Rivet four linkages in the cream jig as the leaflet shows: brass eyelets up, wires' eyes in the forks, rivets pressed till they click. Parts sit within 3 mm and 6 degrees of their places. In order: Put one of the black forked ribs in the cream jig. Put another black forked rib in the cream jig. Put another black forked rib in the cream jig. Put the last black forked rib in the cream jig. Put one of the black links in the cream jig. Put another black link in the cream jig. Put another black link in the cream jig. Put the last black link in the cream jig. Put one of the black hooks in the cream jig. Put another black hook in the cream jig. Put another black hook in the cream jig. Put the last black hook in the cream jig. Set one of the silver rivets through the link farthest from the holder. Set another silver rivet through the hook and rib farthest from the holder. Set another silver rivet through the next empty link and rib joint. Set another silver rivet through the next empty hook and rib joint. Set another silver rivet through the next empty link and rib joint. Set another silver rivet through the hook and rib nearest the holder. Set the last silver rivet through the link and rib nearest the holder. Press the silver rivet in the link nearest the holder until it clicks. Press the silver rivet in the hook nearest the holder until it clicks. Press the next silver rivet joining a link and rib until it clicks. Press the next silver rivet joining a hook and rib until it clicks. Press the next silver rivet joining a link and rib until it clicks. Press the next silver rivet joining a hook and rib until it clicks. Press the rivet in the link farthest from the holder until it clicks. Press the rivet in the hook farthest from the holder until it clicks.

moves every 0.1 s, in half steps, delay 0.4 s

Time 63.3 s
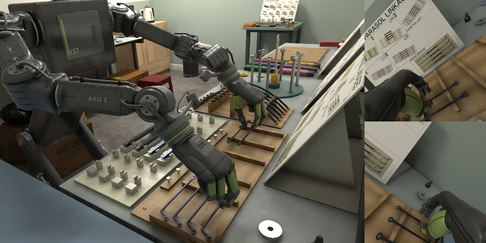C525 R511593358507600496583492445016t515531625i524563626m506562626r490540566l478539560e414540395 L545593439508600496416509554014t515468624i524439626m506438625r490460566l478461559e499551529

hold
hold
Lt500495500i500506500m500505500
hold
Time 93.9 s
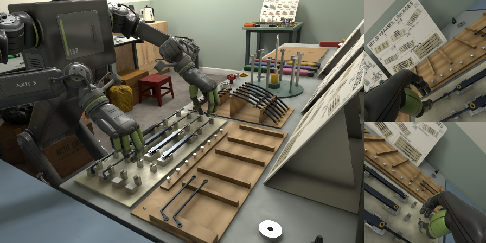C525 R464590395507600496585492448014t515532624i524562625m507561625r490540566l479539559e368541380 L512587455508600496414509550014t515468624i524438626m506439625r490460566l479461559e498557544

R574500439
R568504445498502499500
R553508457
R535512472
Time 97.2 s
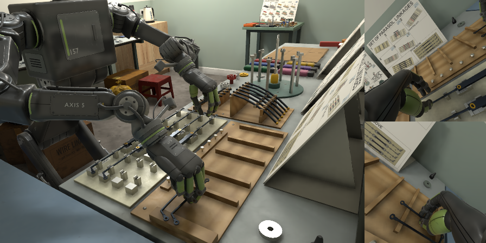C525 R497597366506600495583492445000t515539624i523554625m506553625r490540562l479540556e397543386 L512587455508600496414509550014t515468624i524438626m506439625r490460566l479461559e498557544

R420492560e433496483
R418498563e435494487
R418500563r499501499l500501499e435498492
R422504561e440500495
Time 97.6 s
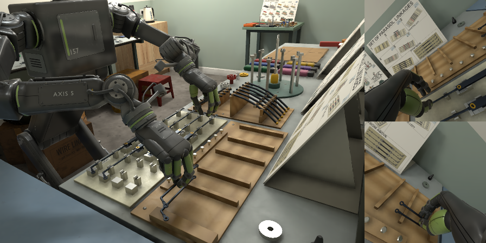C525 R490591372507600495583492445000t515539624i524554625m507553625r490540559l479540553e389542383 L512587455508600496414509550014t515468624i524438626m506439625r490460566l479461559e498557544

R427508556e448498497
R440514546r500501499
R461518530
R481516517
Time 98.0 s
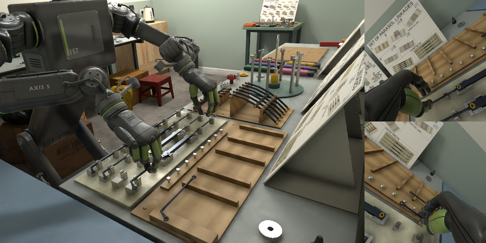C525 R473590385507600495583491445000t515539624i524554625m507553626r490541558l478541552e375541380 L512587455508600496414509550014t515468624i524438626m506439625r490460566l479461559e498557544

hold
R501500503
hold
hold
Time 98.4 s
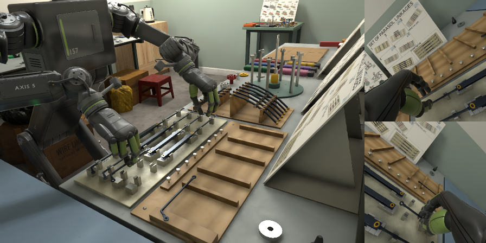C525 R460593394507600495583491445000t515539624i524554625m507553626r490542557l478542551e366541380 L512587455508600496414509550014t515468624i524438626m506439625r490460566l479461559e498557544

R500506500501496498500
R501514498501492498500
R500518500500494500500
R501516503
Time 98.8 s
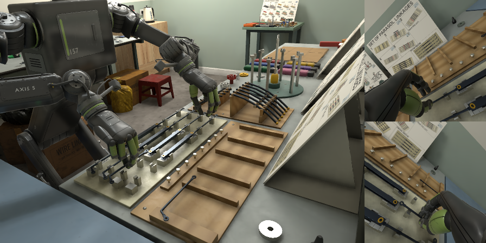C525 R460594395506600495583492445000t515539624i524554625m507553626r490542556l478542551e365542380 L512587455508600496414509550014t515468624i524438626m506439625r490460566l479461559e498557544

R504508509
R507502516
R509500520
R509500517
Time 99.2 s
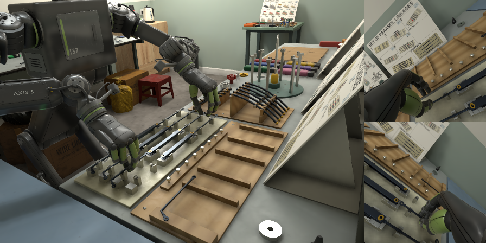C525 R460597394507600496585492448000t515539624i524554625m507553626r490542556l478542551e364543381 L512587455508600496414509550014t515468624i524438626m506439625r490460566l479461559e498557544

R504500512
hold
hold
hold
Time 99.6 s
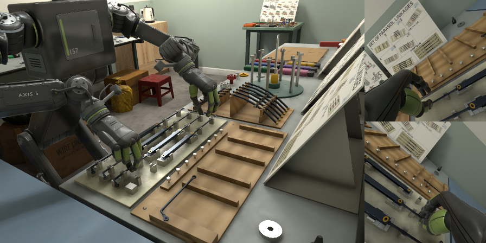C525 R461598397507600496585492448000t515539625i523553625m507553625r490542556l478542551e366544381 L512587455508600496414509550014t515468624i524438626m506439625r490460566l479461559e498557544

Rt500507498i500498499m499497499
Rt500499500i500499500m500499500
Rt500498500i500502500m500502500
Rt500496500i500504500m500504500
R499500502t500494499i500508499m500509499r500499502l500499501
Ri500507500r500500504l500498504
Rt500497500i500504500m500505500r500499503l500499503
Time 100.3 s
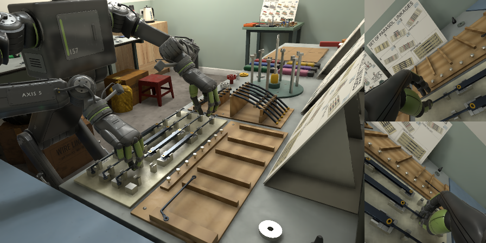C525 R462598398507600496585492448000t515538625i524554626m507553626r490542556l478542551e368545381 L512587455508600496414509550014t515468624i524438626m506439625r490460566l479461559e498557544

Rm499501500r500499506l501498504
R499490502l501499504
R499478502t500501500r500500504l501499504
R507468497r500500502
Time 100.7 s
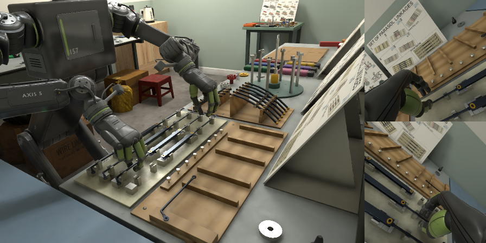C525 R462599398507600496585492448013t515533624i524560625m507561625r490541558l478541553e368545381 L512587455508600496414509550014t515468624i524438626m506439625r490460566l479461559e498557544

R518464485r500500502l500500502
R536468468
R557478448500502500500e539488497
R571488435e553492501
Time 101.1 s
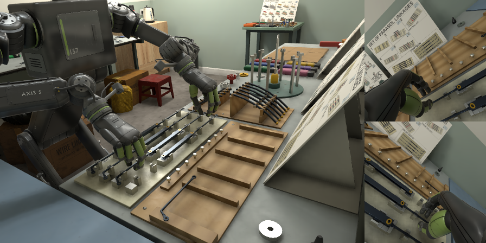C525 R462597398507600496585492448015t515532624i524562625m506562625r490540564l479539558e368544381 L512587455508600496414509550014t515468624i524438626m506439625r490460566l479461559e498557544

R576492431498502499500e558496504
R573498432498504499500
R568502436
R557506448
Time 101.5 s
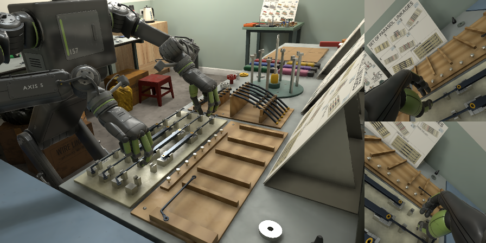C525 R470591391507600496585492447014t515532624i524561625m506562625r490540566l478539560e373542380 L512587455508600496414509550014t515468624i524438626m506439625r490460566l479461559e498557544

R537514466498502499500
R517512482
R505506496
R499500502
